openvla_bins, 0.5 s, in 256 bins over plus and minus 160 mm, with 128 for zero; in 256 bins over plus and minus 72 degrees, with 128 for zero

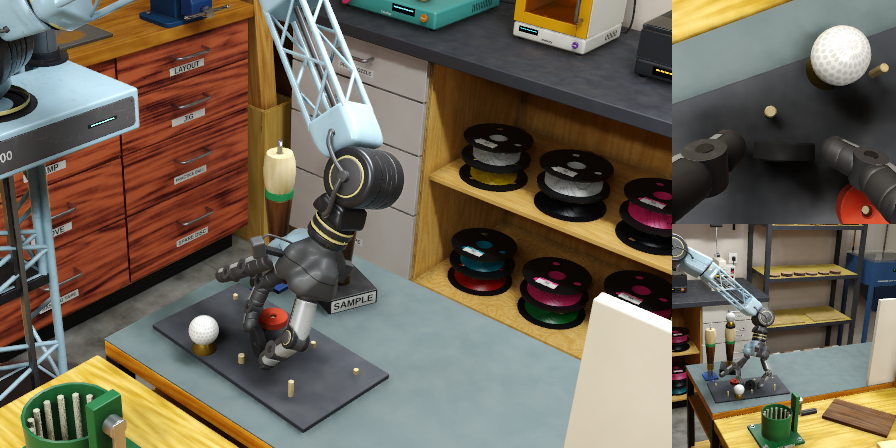R -104 158 1424, -51 79 34, -36 -56 75, 53, tips 0 -39 176, 30 122 160, 0 37 178, -30 125 157. Base. Camera 1760, 4 -87 -49

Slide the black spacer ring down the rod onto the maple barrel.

128 128 128 128 128 128 44 128 132 128 128 128 128 128 124 128 128 128 128 128 128 128
